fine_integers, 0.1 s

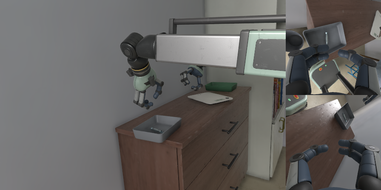R 620 -405 126, 14 76 -64, 60 45 66, 23, tips 0 -21 129, 12 19 130, -12 19 130. L 659 -57 144, 7 -53 -84, -41 -79 46, 20, tips 0 19 129, 12 -18 131, -12 -18 131. Camera 313 636 348, 47 -85 -22, -88 -46 -9
62004,-40451,12610,-9521,-25465,-12537,2275,0,-2053,12891,1151,1916,13036,-1152,1947,13042,65903,-5744,14377,25437,-5220,2479,2042,0,1948,12923,1151,-1817,13082,-1151,-1790,13064

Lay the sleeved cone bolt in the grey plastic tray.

done
